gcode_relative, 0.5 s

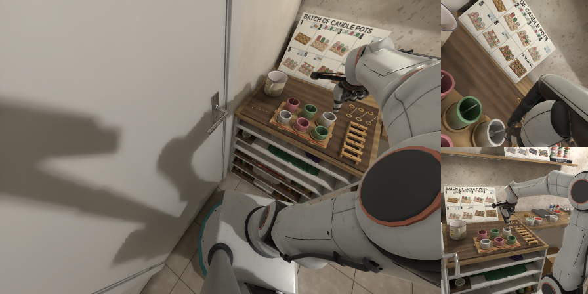R 563 -212 134, -2 -27 -96, 92 -38 9, 0, tips 21 54 177, 23 75 178, 9 61 102, -14 57 92, -30 56 82. Camera 7 170 578, 50 11 -86, 21 -98 0

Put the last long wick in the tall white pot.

G91 G1 X1.7 Y-4.0 Z-26.9 A-0.4 B-0.5 C-0.1 S0.0
